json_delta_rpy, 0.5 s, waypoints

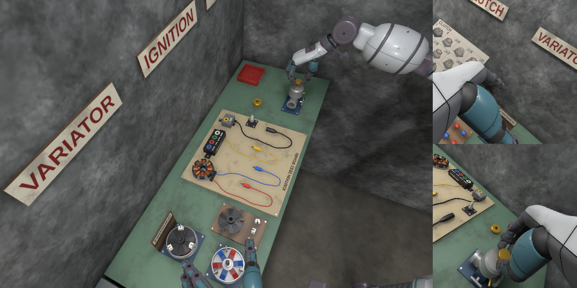R 422 -780 147, 2 0 -100, 100 0 2, 19, tips 22 38 153, 34 77 155, 8 77 154. L 597 5 315, 47 -75 -47, -86 -52 -3, 119, tips 21 13 152, 30 -130 154, 6 -130 154. Base. Camera 537 133 921, 17 -56 -81, -98 -20 -7

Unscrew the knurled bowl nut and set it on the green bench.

{"right": {"position": {"x": 0.1, "y": 0.3, "z": 6.3}, "rotation": {"roll": 0.1, "pitch": 0.1, "yaw": 0.0}, "grip": 0.03, "thumb": {"thumb_x": 1.4, "thumb_y": 14.8, "thumb_z": -4.0}, "index": {"index_x": -1.4, "index_y": -7.9, "index_z": -2.3}, "middle": {"middle_x": -0.2, "middle_y": -7.5, "middle_z": -3.0}}, "left": {"position": {"x": 0.0, "y": -0.1, "z": 0.0}}, "base": {"forward": 0.0, "left": -0.1, "turn_left": 0.0}}
